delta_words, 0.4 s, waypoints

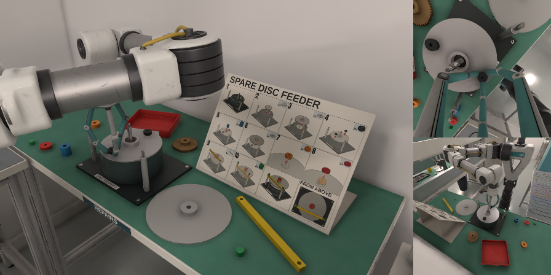R -259 529 821, 0 100 0, -56 0 -83, 19, tips 0 -15 198, 16 5 198, -12 10 198. Base. Camera 627, 0 51 86, 100 0 0

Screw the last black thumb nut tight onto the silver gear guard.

R left 1 near 1 cw 60 close 14t500517494i472496491m517481491 B499500500
